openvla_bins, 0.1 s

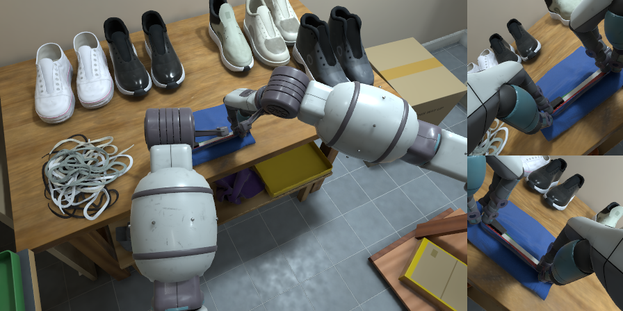R 16 -71 872, -2 56 83, -58 -68 45, 0, tips 19 48 155, 30 61 154, 5 63 155. L -128 -19 825, -1 56 83, 26 80 -54, 0, tips 21 -48 153, 30 -65 156, 6 -60 154. Base. Camera 1495, 1 -56 -83

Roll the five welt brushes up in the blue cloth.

129 127 126 132 126 129 0 128 128 128 128 128 128 128 128 128 129 128 126 129 128 128 0 128 128 128 128 128 128 128 128 128 128 128 128
